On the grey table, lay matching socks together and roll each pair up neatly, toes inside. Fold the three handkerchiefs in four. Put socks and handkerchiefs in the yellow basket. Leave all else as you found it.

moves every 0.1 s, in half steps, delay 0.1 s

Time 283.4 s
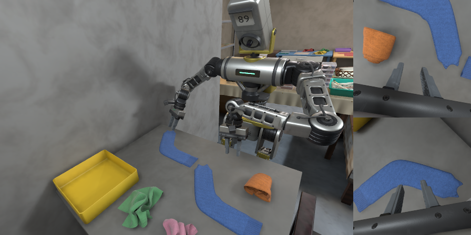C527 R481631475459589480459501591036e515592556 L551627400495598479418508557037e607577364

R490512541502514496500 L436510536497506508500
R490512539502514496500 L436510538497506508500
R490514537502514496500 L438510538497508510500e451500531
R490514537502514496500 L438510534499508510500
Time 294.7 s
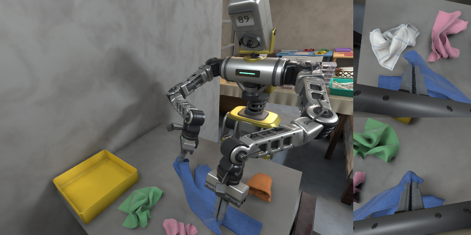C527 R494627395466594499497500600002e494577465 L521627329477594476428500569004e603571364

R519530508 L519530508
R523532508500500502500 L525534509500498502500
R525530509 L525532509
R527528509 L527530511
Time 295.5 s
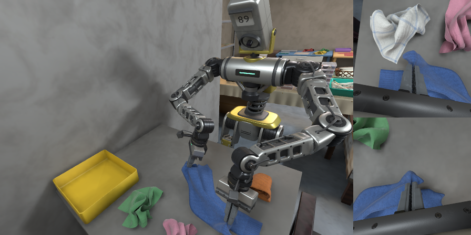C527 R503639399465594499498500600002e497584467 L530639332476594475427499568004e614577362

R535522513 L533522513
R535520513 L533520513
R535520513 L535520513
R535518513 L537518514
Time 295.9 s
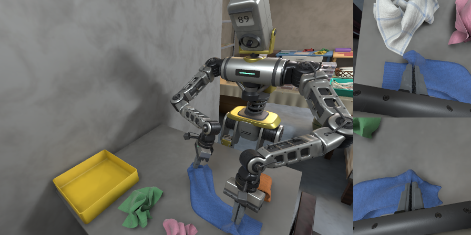C527 R511644402466594499498500600002e498588467 L538644335476594475427500568004e621579361

R533516513 L535516513
R525512511 L527512509
R516508506 L516506506
R508504503 L508504503
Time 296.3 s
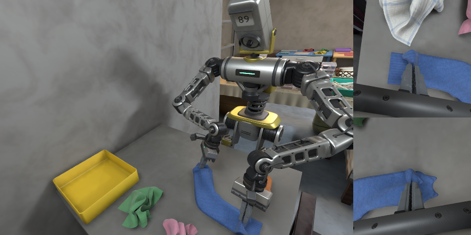C527 R518647404465594499498500600002e500591467 L545647338476594475427500569004e628580361

hold
hold
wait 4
R502500500 L500500500498500500500
R504500500 L502500502
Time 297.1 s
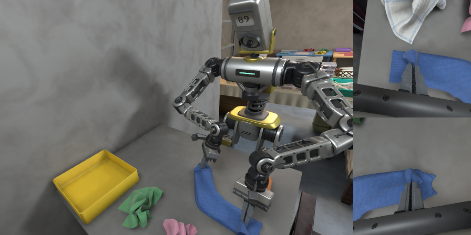C527 R519648405466594499498500600002e501591467 L546648338476594475427500568004e629580361

R510502501 L506502505
R512504503502498500500 L510504503
R510504503 L508504503500502500500
L504502502
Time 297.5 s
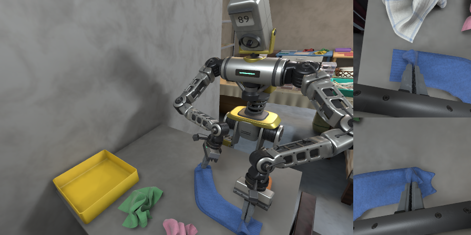C527 R520648405466594499497500600002e502592467 L547648339477594475427500568004e630580361

R502500500
hold
hold
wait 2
R500498500498500498540 L502498500500500500540
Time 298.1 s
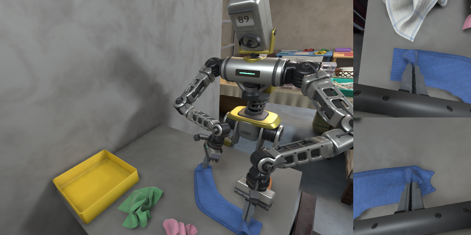C527 R521649405466594500497499600002e502592466 L548649339476594475428500569004e631580361

R498494500498502498540 L502494500500500500540
R498486500500502500540 L500486500500498500538
R500480500500500500540 L500480500
R500476500500500500540e492486497 L500476500
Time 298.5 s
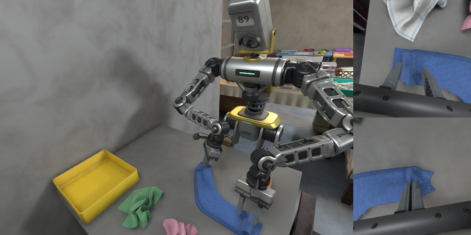C527 R521647405466594499498500600002e501591467 L548647339477594475427500568044e631580360

R500476500500500500540 L500476500
R500478500500500500527 L500478500
R500478500 L500480500
R500482500 L500482500
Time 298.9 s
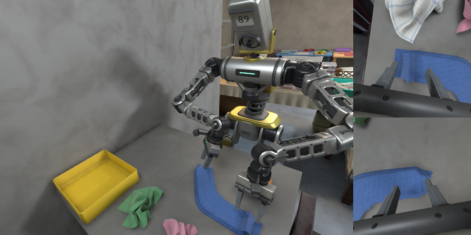C527 R521642405466594499498500600060e500589466 L548642339477594475427500568060e632578360

R500490500 L500488500
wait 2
R500500500
hold
L500500500500502500474
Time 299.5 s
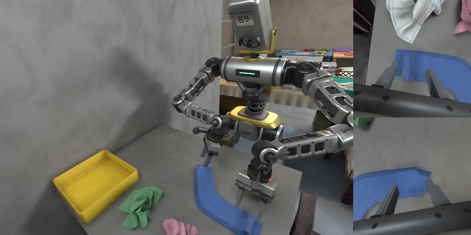C527 R521640405466594499498500600060e500588466 L548640339477594475427500568060e632577359

R493496505500496500500 L498498504500504500500
R483490514500492502500 L495496510500506500500
R465482527500486504500 L490492521500510500500
R450476539499478506500 L485490533500516500500
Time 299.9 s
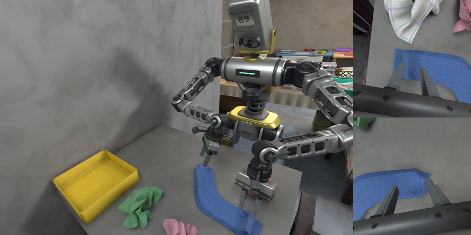C527 R519639407466594498495500600060e498588468 L548639340476594475429500570034e632577359

R446474543499474506500e450470561 L482490538500518498500e490492497
R448474543499476506500 L482490540500518498500
R450478541499476506500 L482492542502518500500
R452482539499476506500 L481496546502520500500
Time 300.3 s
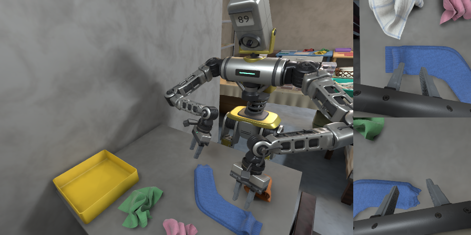C527 R508633415463592491478500597060e488582480 L544637348474594478438501579034e630576359

R454484538499478506500 L479500552500520500500
R454486538498480504500 L479502554500522500500
R456488538498480504500 L476502558500524500500
R458488536497482506500 L476502564500524500500
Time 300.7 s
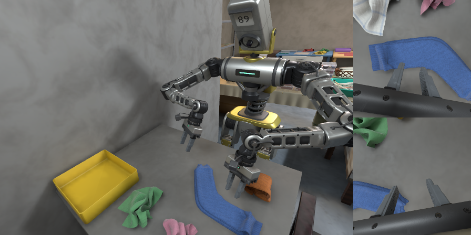C527 R498630424461591484461500592060e482578494 L540637358471594483451500587034e627577360

R460488534497482506500e488470565 L475504568500524500500
R460490534498480504500 L473506570500524500500
R462492534498480504500 L473506572500524500500
R462492534498482504500 L475506572500522500500e465506509
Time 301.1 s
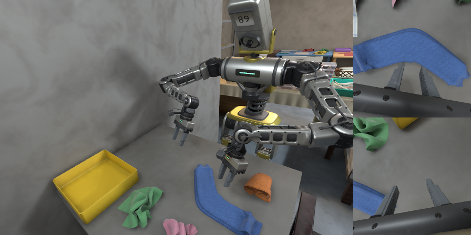C527 R490627431461589476448501586060e480572509 L534637373468594489467500595034e621579361

R463494532498482504500 L477508570500522500500e463504510
R463496530497482506500 L475508570500524500500
R463498530498482504500 L477510568500522500500
R463498530498482502500 L477512566500520500500
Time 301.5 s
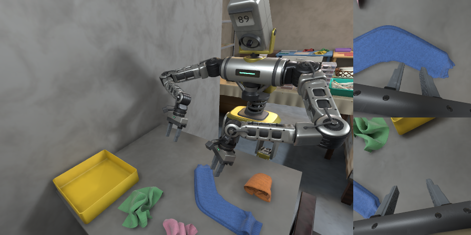C527 R482626438462587469437500578060e481567523 L529639388467594494484501599034e614581364

R465500529500484502500 L480518564500518500500
R467500527500484500500 L480524562500518500500
R467500527500484500500 L482530563500516500500
R467500525500486500500 L482530561498516500500
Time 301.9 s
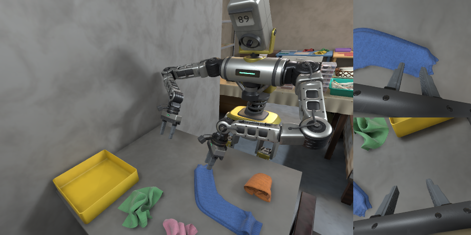C527 R474626444466587464427500569060e484563534 L524643402466594499498501600034e606584368

R476500518500490500500 L488524545498512500500
R485500511500494500500 L493516527500508500500
R493500505 L497506512
hold
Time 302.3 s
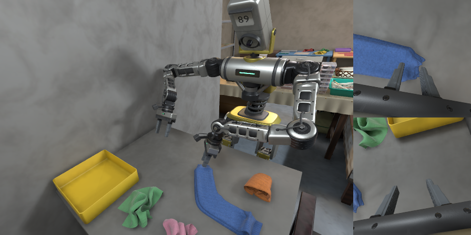C527 R469626448468586461422500563060e486560540 L522648412467594501507502600034e600588373

L500500500
hold
L500500500500500500496
L500504498
L500508498
